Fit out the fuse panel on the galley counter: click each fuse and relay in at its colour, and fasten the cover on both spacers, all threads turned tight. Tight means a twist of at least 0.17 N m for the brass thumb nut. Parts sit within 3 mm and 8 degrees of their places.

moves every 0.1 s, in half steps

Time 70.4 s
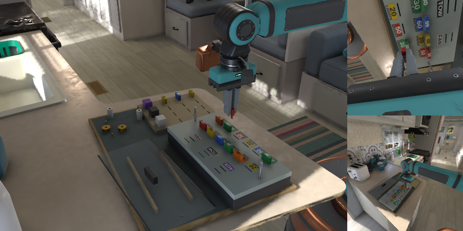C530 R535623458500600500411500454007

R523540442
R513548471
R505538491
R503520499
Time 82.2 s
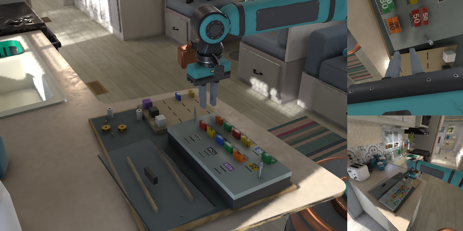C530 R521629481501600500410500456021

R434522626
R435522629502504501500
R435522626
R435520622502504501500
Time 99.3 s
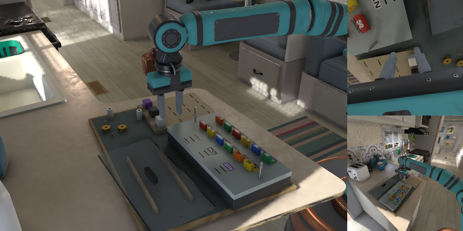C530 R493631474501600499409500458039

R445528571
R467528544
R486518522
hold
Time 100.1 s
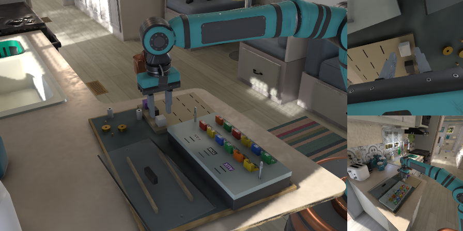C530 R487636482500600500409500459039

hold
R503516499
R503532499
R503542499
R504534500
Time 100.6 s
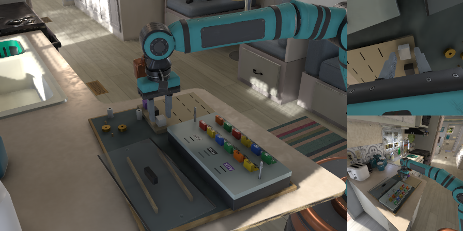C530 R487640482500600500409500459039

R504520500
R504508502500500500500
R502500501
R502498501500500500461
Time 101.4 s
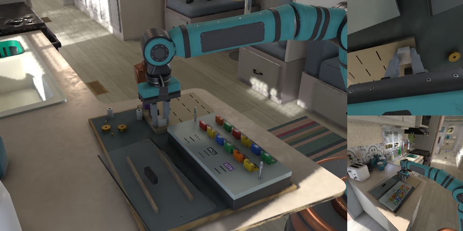C530 R487643482500600500409500459023

R503470499
R504444495
R514418482
R525408463500498500500
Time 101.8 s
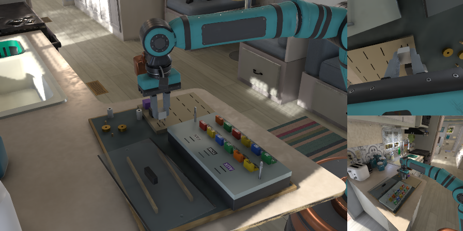C530 R488634480500600500409500459023

R542422436500496500500
R554448414500494500500
R563474401500492500500
R566490396
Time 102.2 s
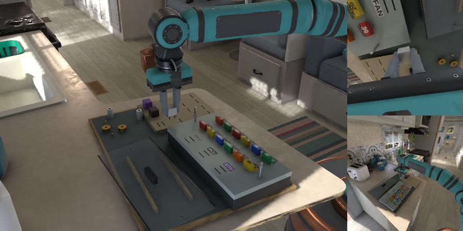C530 R496626467500600500410500456023

R566500399500494500500
R561508403498494499500
R550518422498494499500
R536524447
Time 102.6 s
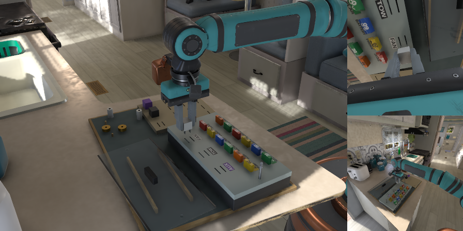C530 R506628451500600500412500453023

R522520471
hold
hold
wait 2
R502504501
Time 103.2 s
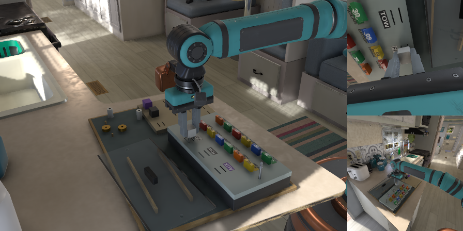C530 R507631449500600500412500453023

R502514501
R502522501
R503526499
R503530499
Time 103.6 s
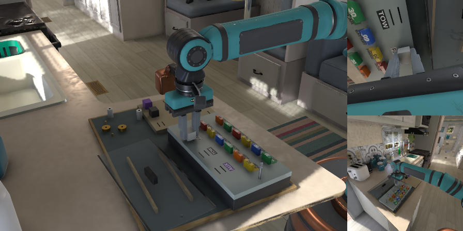C530 R507633449500600500412500453023

R503536499
R503534499
R502524501
R502510501
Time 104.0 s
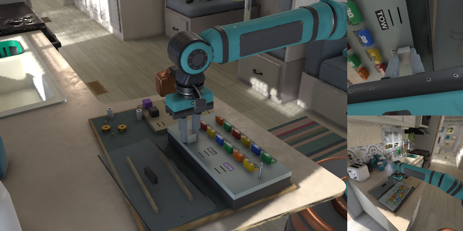C530 R507635449500600500412499453023

R502496501
R502492501
hold
hold
hold
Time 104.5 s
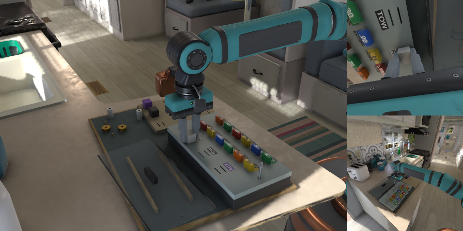C530 R507635449500600500412500453023

R502492501500500500514
hold
hold
hold
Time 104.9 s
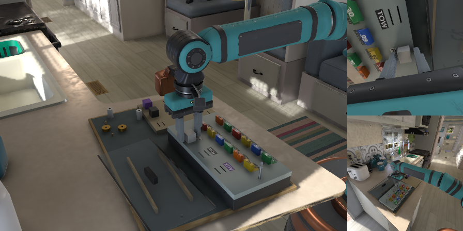C530 R507634449500600500412500453037

R504480500
R504450502
R490440522499500502497
R470458561500502500500
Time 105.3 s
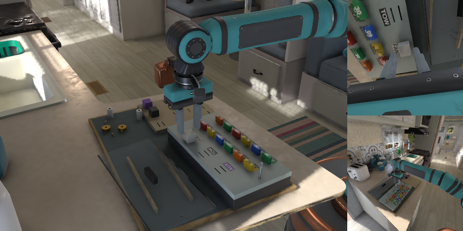C530 R506627451500600500412500453034

R449490595500504500500
R436512616500506500500
R434520621
R434524624502506501500
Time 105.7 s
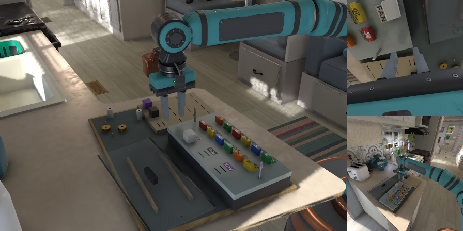C530 R496629469500600499411500455034

R435526624502506501500
R435526622502506501500
R442522612
R452520592500504500500
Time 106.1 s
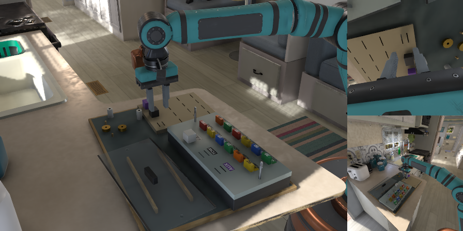C530 R485634489501600500409500458034

R469514563
R485506533
R494502513
R501498503
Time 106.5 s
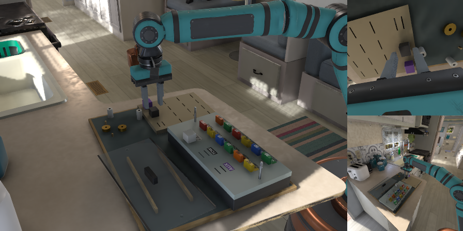C530 R481636495501600500409500459034

hold
hold
R503514499
R503532499
R503542499
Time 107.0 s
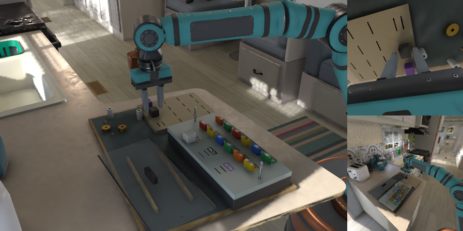C530 R481638495501600500409500459034

R504534500
R504520500
hold
hold
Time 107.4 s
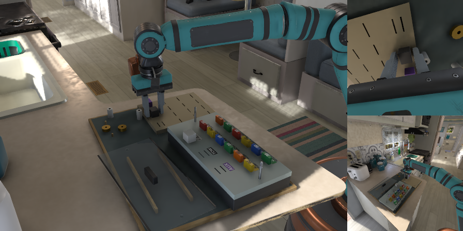C530 R481643495501600500409500459034

R502498501501500503466
hold
hold
R503496499500500500500
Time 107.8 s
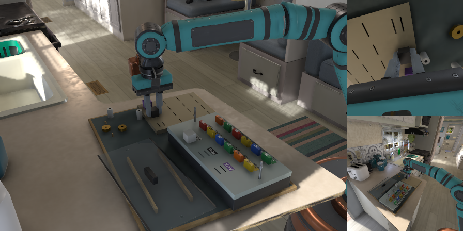C530 R481643495500600500409500459023

R503492499
R503464497
R508432493
R519406471
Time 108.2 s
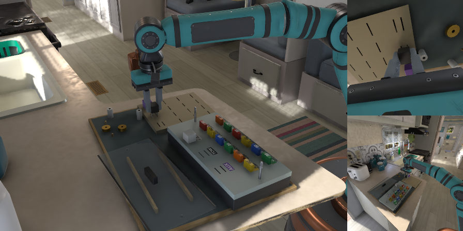C530 R482637494500600500409500459023

R533400445500498500500
R550420413
R562448392500496500500
R571472378500496500500
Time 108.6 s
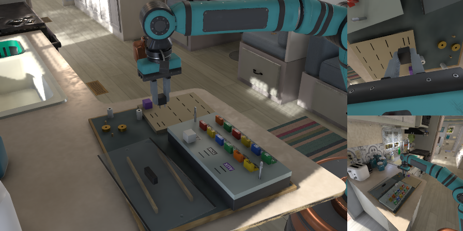C530 R489625480500600501409500458023

R575484376498494499500
R575488374
R574490373498496499500
R573490373500496500500
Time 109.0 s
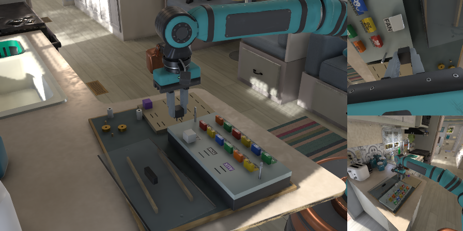C530 R500624462500600500410500456023

R573492375500496500500
R571502377498496499500
R568514384498496499500
R553532410
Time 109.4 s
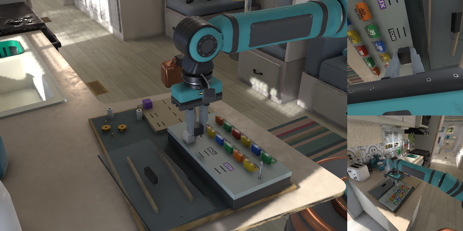C530 R512625439500600500412500453023

R535544442
R518538474
hold
hold
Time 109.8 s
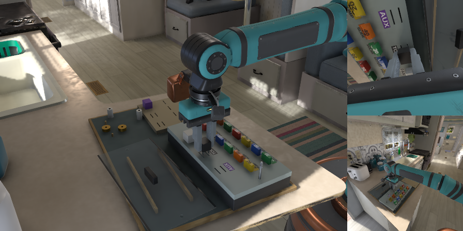C530 R515631433500600500412500453023

hold
hold
R503506499
R503514499
R503522499
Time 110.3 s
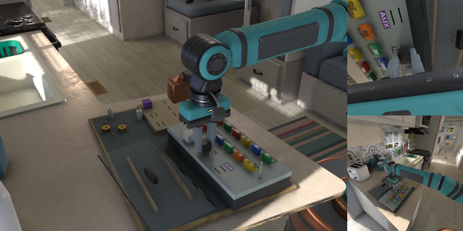C530 R516631433500600500412500453023

R502526501
R502530501
R502534501
R502532501
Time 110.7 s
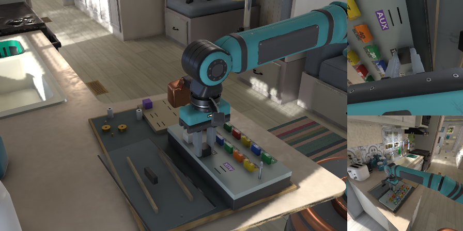C530 R516635433500600500412500453023

R503524499
R503510499
R502496501
R502492501
hold
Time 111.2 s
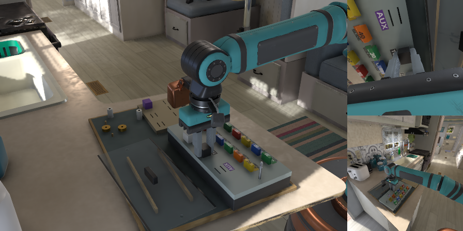C530 R515635433500600500412500453023

hold
hold
R504492502499498502514
hold
hold
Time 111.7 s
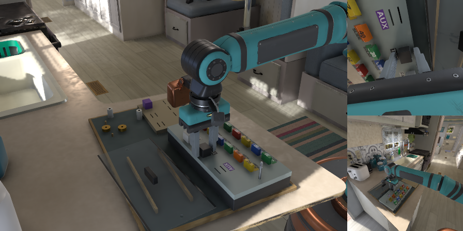C530 R516634434500600500412500452037

hold
R503482499
R503452499
R491440520500502500500
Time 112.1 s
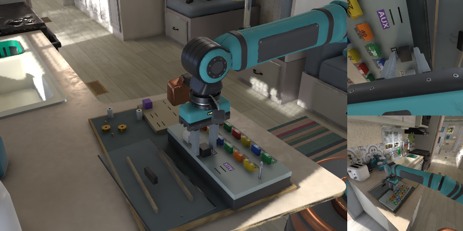C530 R515632433500600500412500452037

R472452555500502500503
R453478591
R442500612500504500500
R439508619
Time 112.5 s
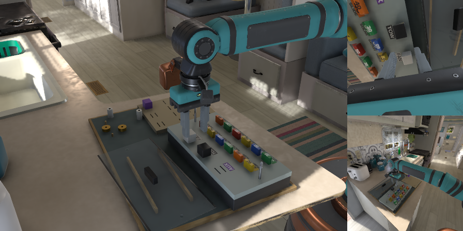C530 R509626445500600499412500453040

R438512621502504501500
R438514619502504501500
R439514619
R439514621502504501500
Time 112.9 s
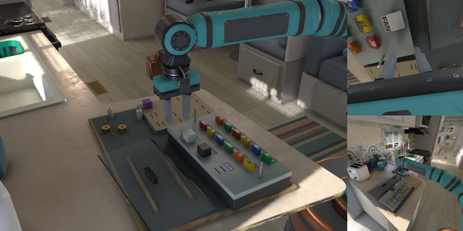C530 R498629465500600500411500455040

R439514622
R438514621502504501500
R440514620
R440514620500504500500
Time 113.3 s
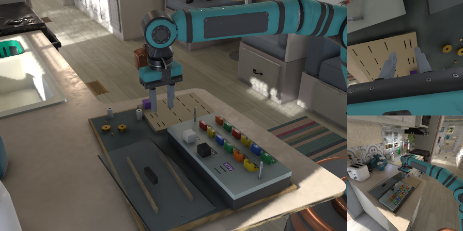C530 R488632485500600500410500457040

R440514617500504500500
R445512607
R455512587
R472508562502502501500
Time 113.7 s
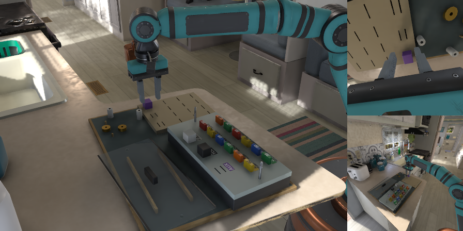C530 R479634502501600499409500459040

R487504534
R496500514
hold
hold
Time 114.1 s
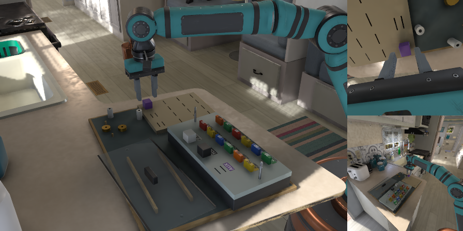C530 R476636508500600500409500459040

R503516499
R503532499
R503540499
R503534499
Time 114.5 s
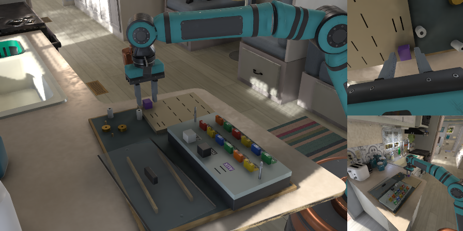C530 R475641508501600500409501459040

R504520500
hold
hold
R502498501500500500460
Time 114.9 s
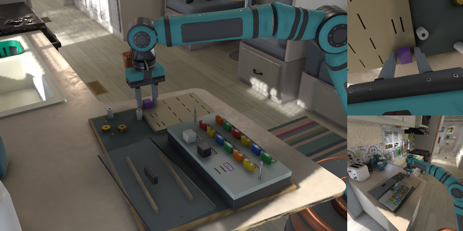C530 R476643508500600500409500459040

hold
hold
hold
R503492499
R503466497
